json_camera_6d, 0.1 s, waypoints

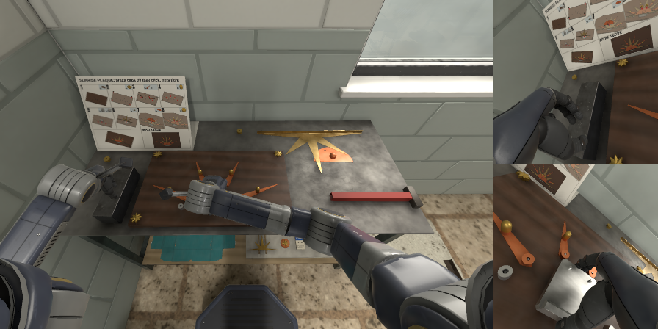R -120 117 703, -1 63 78, 2 -78 63, 89, tips 15 -4 125, 24 100 125, 7 100 126, -10 42 56, -22 42 51. L -406 79 615, -3 57 82, 61 66 -44, 25, tips 15 -27 124, 24 -67 125, 7 -67 125, -10 -41 66, -22 -39 59. Base. Head 0 53. Camera 680, 0 -60 -80
{"right": {"position": [-0.120, 0.117, 0.703], "rotation": [-1.000, -0.017, 0.005, 0.016, -0.775, 0.632], "gripper": 0.089, "thumb": [0.015, -0.004, 0.125], "index": [0.024, 0.100, 0.125], "middle": [0.007, 0.100, 0.126], "ring": [-0.010, 0.042, 0.056], "little": [-0.022, 0.042, 0.051]}, "left": {"position": [-0.406, 0.079, 0.615], "rotation": [0.788, -0.489, 0.373, 0.615, 0.656, -0.438], "gripper": 0.025, "thumb": [0.015, -0.027, 0.124], "index": [0.024, -0.067, 0.125], "middle": [0.007, -0.067, 0.125], "ring": [-0.010, -0.041, 0.066], "little": [-0.022, -0.039, 0.059]}, "base": [0.000, 0.000, 0.000], "head": [0.001, 0.920]}

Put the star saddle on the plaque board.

{"right": {"position": [-0.120, 0.120, 0.706], "rotation": [-1.000, -0.019, 0.004, 0.018, -0.778, 0.628], "gripper": 0.074, "thumb": [0.017, 0.029, 0.126], "index": [0.022, 0.079, 0.127], "middle": [0.006, 0.084, 0.125], "ring": [-0.011, 0.043, 0.056], "little": [-0.021, 0.041, 0.052]}, "left": {"position": [-0.405, 0.079, 0.615], "rotation": [0.788, -0.489, 0.374, 0.614, 0.657, -0.437], "gripper": 0.024, "thumb": [0.015, -0.028, 0.124], "index": [0.024, -0.066, 0.125], "middle": [0.007, -0.067, 0.125], "ring": [-0.010, -0.041, 0.064], "little": [-0.021, -0.039, 0.059]}, "base": [0.000, 0.000, 0.000], "head": [-0.002, 0.916]}
